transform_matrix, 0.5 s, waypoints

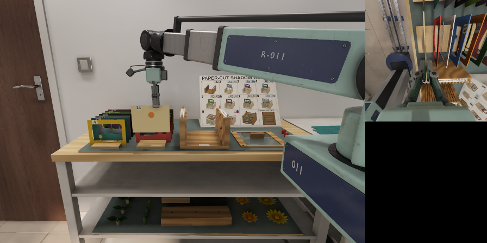R 465 -487 981, 0 0 -100, -3 -100 0, 1. Base. Camera 371 268 1108, -1 -97 -25, -100 1 -1
matrix: 0.999 -0.033 -0.002 0.465 -0.033 -0.999 -0.003 -0.487 -0.002 0.003 -1.000 0.981; gripper: 0.001
base: 0.000 0.000 0.000

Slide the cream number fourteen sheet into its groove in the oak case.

matrix: 0.999 -0.033 -0.002 0.411 -0.033 -0.999 -0.002 -0.521 -0.002 0.002 -1.000 1.073; gripper: 0.000
